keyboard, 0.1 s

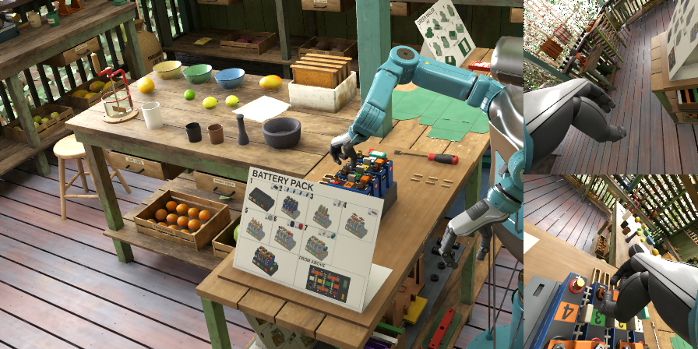R 130 992 1652, 0 100 0, -60 0 80, 7, tips 17 31 106, 18 63 108, 6 43 74. L 312 841 997, 0 100 0, 99 0 13, 43, tips 15 -18 125, 21 -76 126, 5 -76 126. Base. Camera 2036, -6 51 86, 99 12 0

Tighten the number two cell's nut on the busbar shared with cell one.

R> d12 r7 q2 x1 L> x1
